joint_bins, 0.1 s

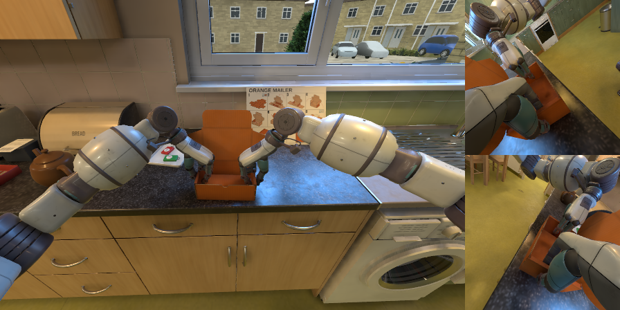R joints 101 42 -72 98 95 -71 -35, 716 -78 42, 0 -9 -100, 7 99 -9, 0, tips 21 46 153, 24 70 154, 9 57 78. L joints 85 36 -47 92 90 -87 -48, 735 116 39, 2 3 -100, 6 100 3, 0, tips 22 -41 154, 27 -66 153, 9 -58 78. Torso joints 427. Base. Head 0 34. Camera 224 -1 489, 83 0 -56, 0 -100 0

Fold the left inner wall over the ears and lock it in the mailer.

128 128 128 129 128 128 128 0 128 128 128 128 128 128 128 128 128 130 129 127 129 129 129 129 0 128 128 128 128 129 127 128 128 128 128 128 128 128 128 128
